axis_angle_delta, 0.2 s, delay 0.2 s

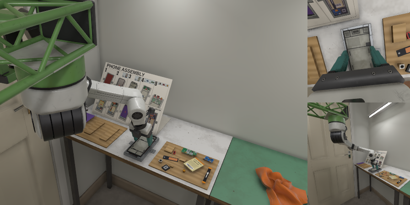R 817 -72 840, 33 -6 -94, -20 -98 -1, 66. Base. Camera -99 -337 1597, 84 21 -50, 27 -96 6

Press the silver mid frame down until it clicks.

position: 0.0 -0.5 1.2; rotation: -0.82 -0.55 -0.13 0.6; gripper: 4.8
base: 0.0 0.0 0.0
